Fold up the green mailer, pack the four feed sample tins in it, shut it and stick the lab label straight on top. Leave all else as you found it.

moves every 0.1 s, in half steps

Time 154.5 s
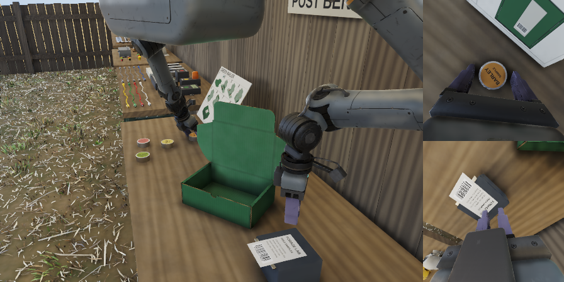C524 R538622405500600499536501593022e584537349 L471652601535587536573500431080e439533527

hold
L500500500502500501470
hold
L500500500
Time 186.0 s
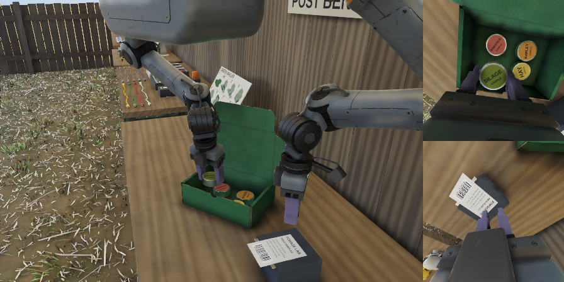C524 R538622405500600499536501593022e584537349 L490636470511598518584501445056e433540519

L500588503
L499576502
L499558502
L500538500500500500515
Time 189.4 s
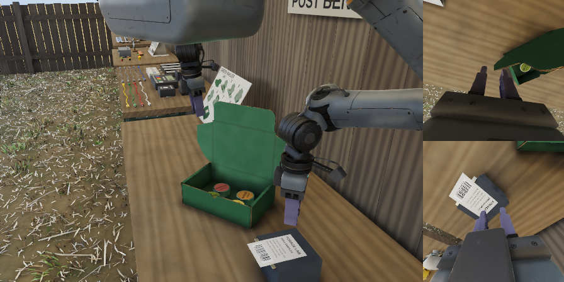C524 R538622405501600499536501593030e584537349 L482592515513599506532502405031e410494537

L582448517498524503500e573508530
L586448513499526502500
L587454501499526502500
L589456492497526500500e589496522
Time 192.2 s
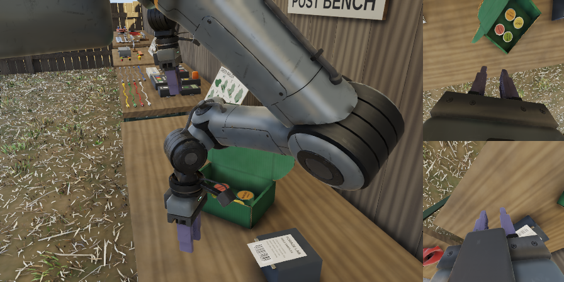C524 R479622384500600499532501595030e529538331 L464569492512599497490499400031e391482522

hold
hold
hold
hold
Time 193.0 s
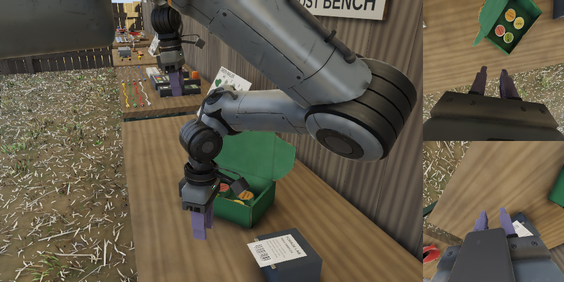C524 R488619393499600500534500594030e535533337 L467571494512599497485499401031e393483522

R566468572502506504500e545440559 L511524518498512499500
R565470570502506504500e534446551 L511526516498512499500
R567468571500506503500e531448546 L514524518500512500500
R567466571500506503500e525450544 L515524519501512498500
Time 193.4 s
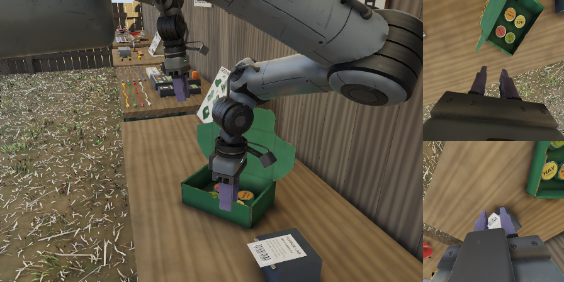C524 R503612408497600501539500592030e543521349 L470577498512599495476498403031e394485522

R568466569502506504500e518458536 L513526520500514497500
R566466568502506504500e513464532 L511526518498514499500
R566464568502506504500e514456538 L512524517498512499500
R569464568500506503500e511456541 L514524518500512497500
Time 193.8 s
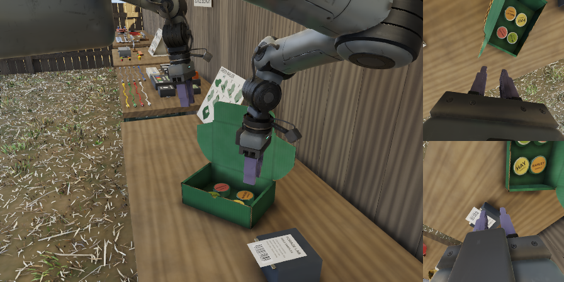C524 R518604423494600502543501590030e547511357 L472582502513599493466497406031e396488521

R569466568500508503500e504468541 L514524518498512499500
R564470571502508504500 L513524520500512500500
R564474574502506504500 L514524518501512498500
R563480576502506504500 L512526517500514497500
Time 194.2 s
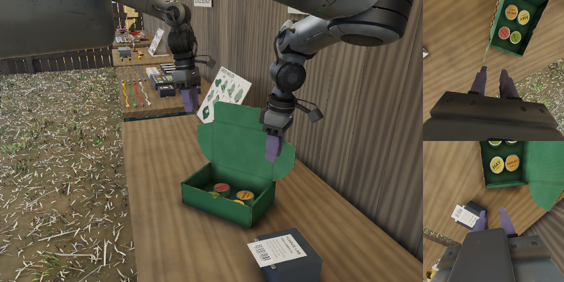C524 R531598437491600503547501588030e546505367 L475587506513599491459497409031e399490521

R561486579500508503500 L512524517498514499500
R559492580500508503500 L513524520498512499500
R558496582502508504500 L513524520500512497500
R553500573502506504500e455482589 L511522516500510497500
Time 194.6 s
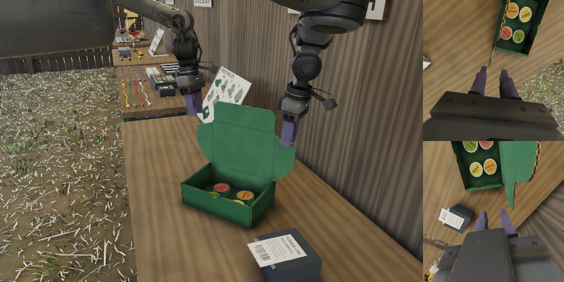C524 R545596457487599505552503585030e540503384 L478593510513599489449497414031e402492520

R546500565500506503500e442476596 L509518514501508498500
R538496549e443482578 L507512510500506500500
R519496525501502498500e471492538 L502506504500504500500
R508500503501502498500 L501502498
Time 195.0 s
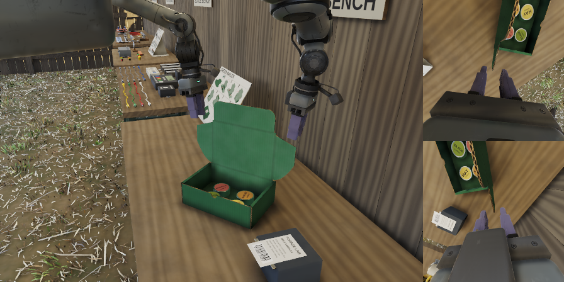C524 R551595465486599505554503584030e530500400 L479595512513598488445497416031e405493519

R502502497
hold
hold
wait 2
L500498503
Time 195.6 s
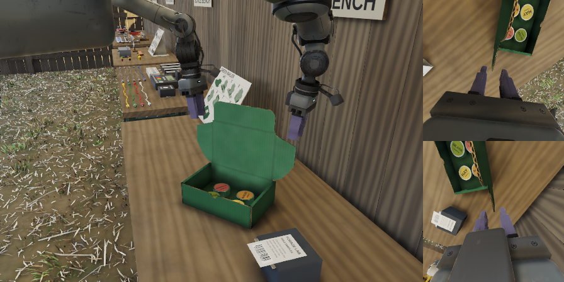C524 R551596465487599506554502584030e530499400 L479596512513598489445498416031e405493519

hold
hold
hold
R499522502 L504524495
R496544502 L506546492
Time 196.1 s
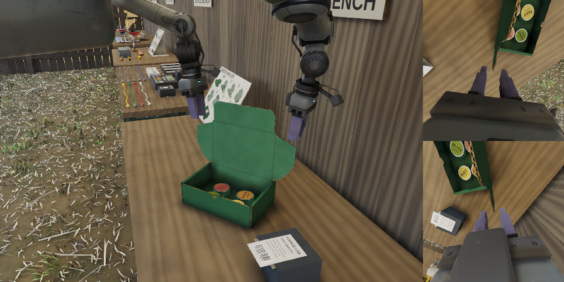C524 R551596465487599506555502584030e529501400 L480596512513598489445498416031e405494519

R492548501 L504548491
R495536504500500500470 L504538495500500500470
R498522503 L504522498
R499510502 L501510498
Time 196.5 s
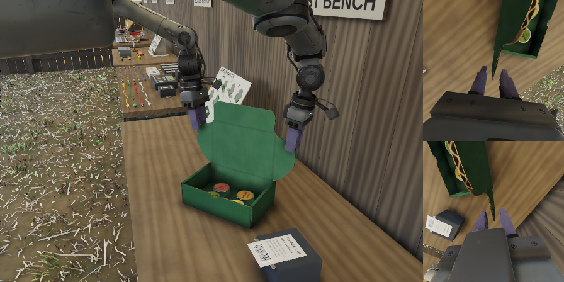C524 R550605466487599505554503584030e523506405 L481606511513599488445497416028e408499517

hold
R500502497500504500500 L498500499500498500500
R495502494498516499500 L495498494500484500500
R491502488498530499500 L492498487500470500500
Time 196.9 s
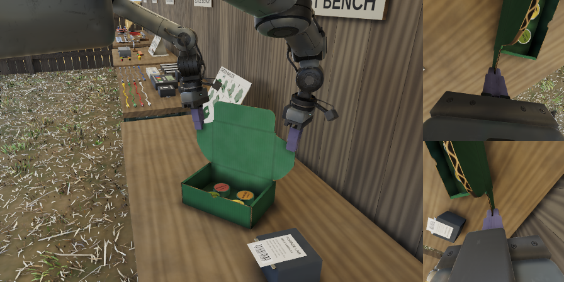C524 R550606465487599506557503582002e525506403 L481606510513599489447497415002e408499517

R489502484501536498500 L492498484501464498500
R488502486501536498500 L495500484501464498500
R486502485501536498500 L495500484501464498500
R485502486500538500500 L496500482501464498500
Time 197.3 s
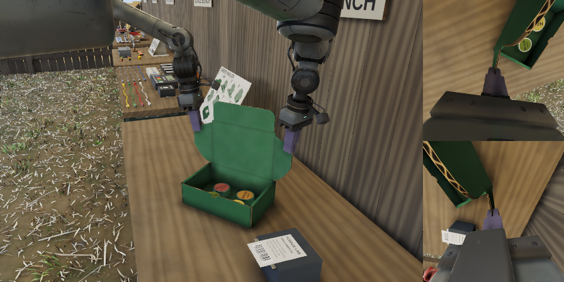C524 R547606462491599510578501563002e534508391 L479606507516599495475499403002e404501518

R484502488503538500500 L497500480501462498500
R484502488503538500500 L497500480501462498500
R483502489503538500500 L499500479501464498500
R482502491503538500500 L499502479501464498500
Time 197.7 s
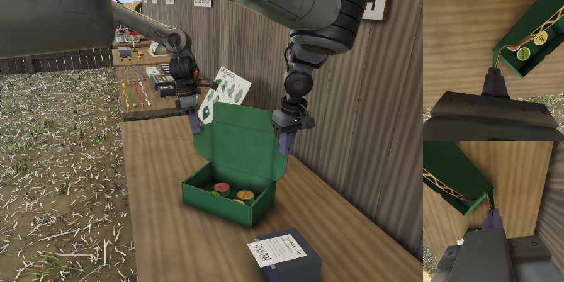C524 R543606460495599513593499538002e538511383 L478606502518598501503501400002e402504517

R482502491503536500500 L500502480502464497500
R482504491504536498500 L501502478502464497500
R480504493506536499500 L501502478502464497500
R480504493506536499500 L501502478504464495500e512510494
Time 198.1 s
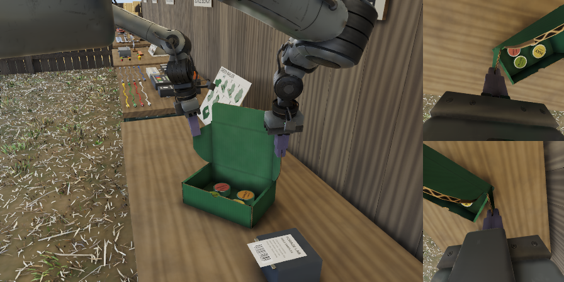C524 R539606458501598517599497511002e539515376 L478606498519598509530503405002e402507516

R479504494506536499500 L503502480504464495500
R481504495506536499500 L505502481502464494500
R480504497507536500500 L506504479502464494500
R480506497507536500500 L506504479503464492500
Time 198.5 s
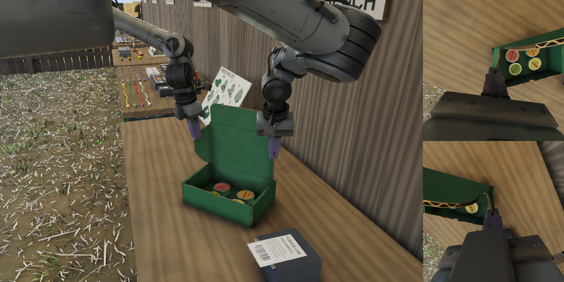C524 R535607457507598520599496486002e539520372 L479607494519597516552504415002e406510515

R478506499508536499500 L506504479503464492500
R478506499510536500500e494516488 L509504482503464492500
R480506500510534500500 L509506482504464491500
R480508500510534500500 L509506482504464491500
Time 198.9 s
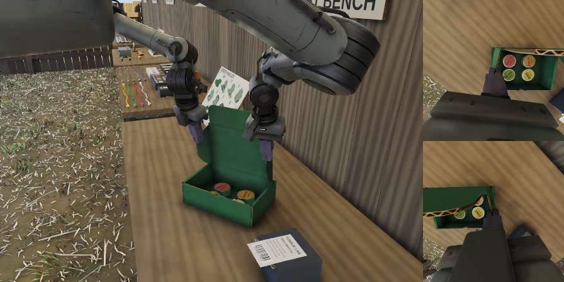C524 R531608457513596524591498459002e537524369 L480608490519595524574502433002e410515511

R479508501512536501500 L509506482503464490500
R480508500513532500500 L508508483504468488500
R482516491520518493500 L496516479514482485500
R480526480526506485500 L488524473525494481500
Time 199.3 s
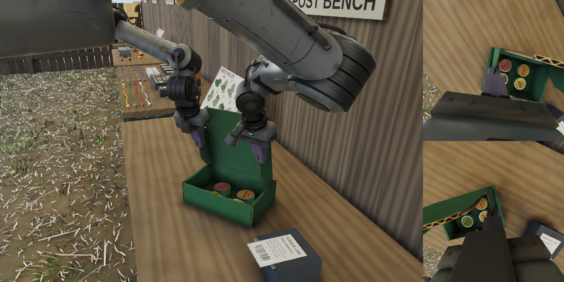C524 R526610456522592531578502437002e535529364 L482610486521591536589498454002e414520507

R481530473530500480500e514502432 L483528469530498480500
R481532473530498480500e518486456 L485530471529500482500
R484532478529498482500e513484482 L487530478526502482500
R486532482526498482500e505492504 L489530482525502484500
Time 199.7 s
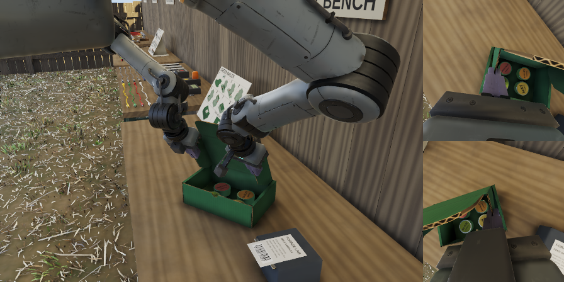C524 R523616451534580549578505438002e538527353 L478616480532578553589495454002e416526502

R488530486524498485500 L489528484524500485500
R491526488521500486500 L491524486521500486500
R496516492512500491500 L496514492513502492500
L500504497504502498500
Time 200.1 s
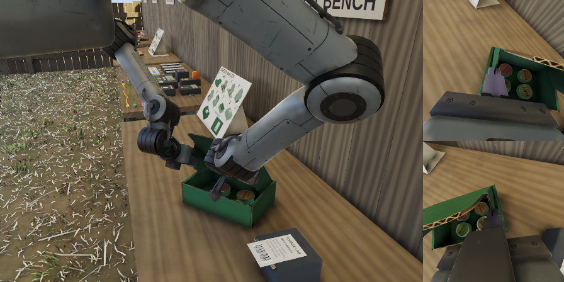C524 R521622448543566562578507438002e537529357 L476622477541563566588493452002e423529496

L502500501
hold
L498500499501500498516
hold
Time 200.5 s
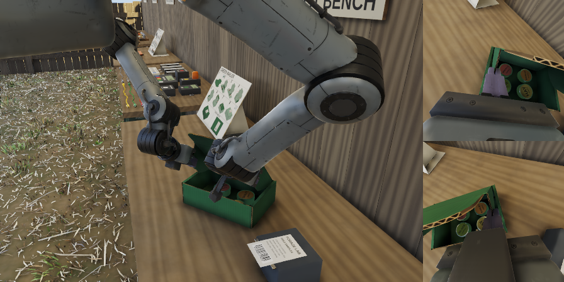C524 R521622448542566562579507439002e537529357 L476622477541563566588493452002e423529496

hold
hold
L500500497
L499494492
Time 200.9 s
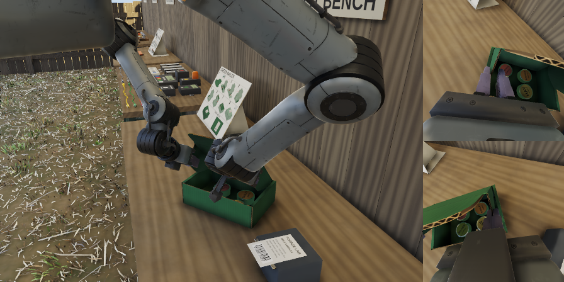C524 R521622448542566562579507439002e537529357 L476622477541563566588493452018e423529496

L495488484501498498500
L489480479500498500500
L481476483499500502540
L460486520499502502540
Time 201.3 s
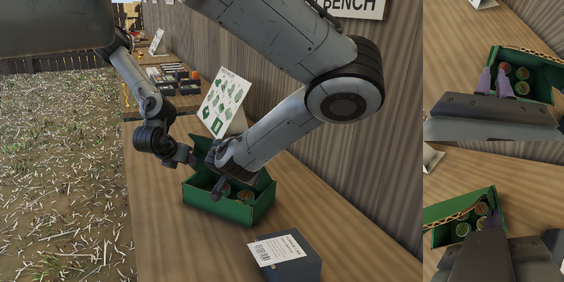C524 R521622448542566562579507439002e537529357 L474618473540563566588493453018e417533497

L442498559495502504540
R499502502500500500500 L459500587487502510540
L490498596479504517540
L519500597477504520540e529380545
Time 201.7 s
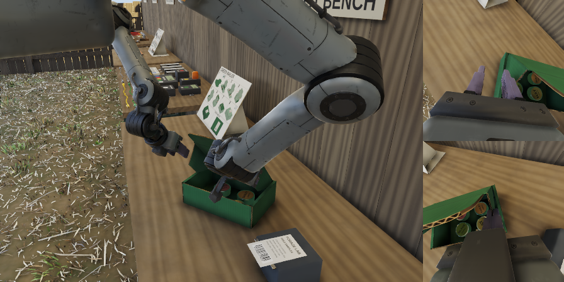C524 R521622448543566562579507439002e537529357 L466617489537572559587495451046e420514508

L537506593474504521540e491418536
L551512582471506521536e463462529
L564516571471508521500e465502513
L578522547477506517500e503526490
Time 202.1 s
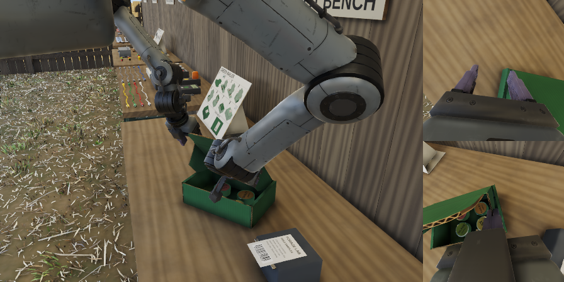C524 R521622448543566562579507439002e537529357 L477620508527587542585499448073e415504514

L587528518483504512500
L594530486488504509500
L592530465494502505500
L592528449496500502500
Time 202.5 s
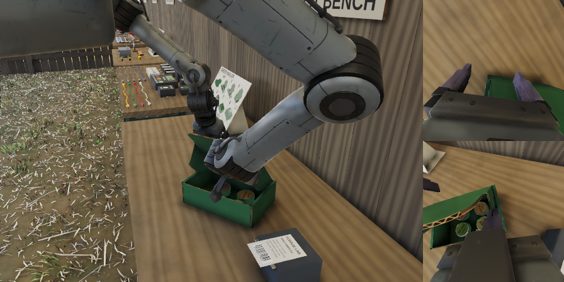C524 R521622448543566562579507439002e537529358 L497626507521592533584500446094e429512504

L582528445497500500500
R500500500 L560532448
R500500500500500500516 L534534455
L515522474500500500500
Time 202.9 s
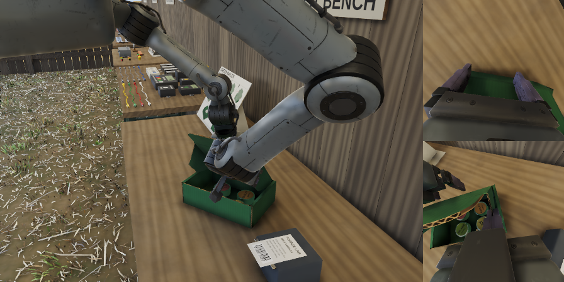C524 R521622448543566562579506439002e537529358 L510633496520593531584500446094e441520490

hold
hold
hold
hold
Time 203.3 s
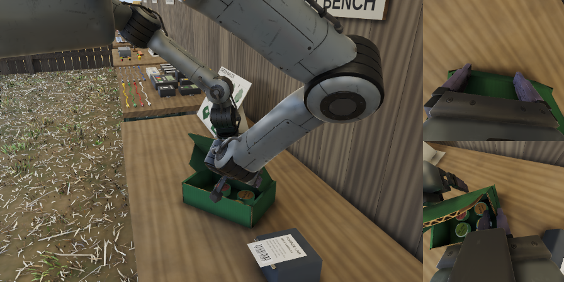C524 R521622448543566562579506439018e537529358 L511634495520593531584500446094e442520488

hold
R495494494
R492486487
R489478482 L498502499
R482472474500498500482
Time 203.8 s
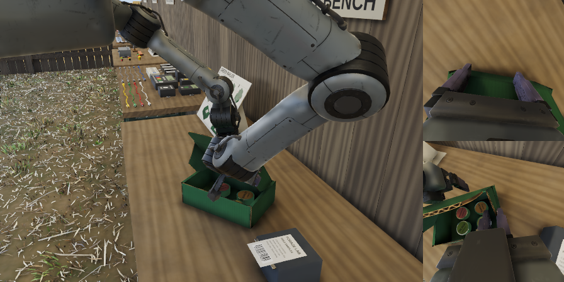C524 R520620446543566562579506439018e538528356 L511634495520593531584500446094e442520488

R472460454497494498500e514488465
R463448437494490495500e508498443 L500504500
R446446446492490494500e493514450 L504516505505500496500
R433446472495492494500e479532479 L507530510510500493500
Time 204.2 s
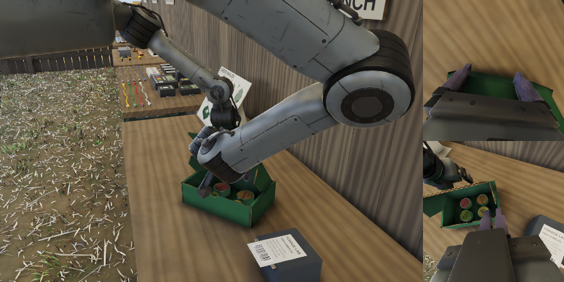C524 R511608435540567562583502444005e539527346 L511635495521592532584500446094e442521488

R426458514 L508536513514500491500
R425470549 L508534513516500489500
R431476561 L506520509
R444482548e469516580 L502508504505500496500
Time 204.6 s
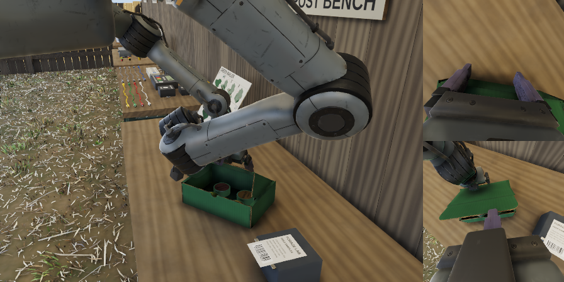C524 R495601442540567562584500445000e532535358 L513641498525588539584500446094e442526483

R468492526
hold
R501500498
hold
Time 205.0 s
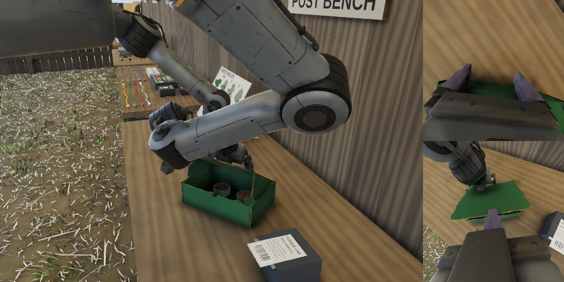C524 R491600445541567562584500445000e530536364 L513641498526588540584500446094e442526482

R500502500
R501514506
R503524510
R502528507
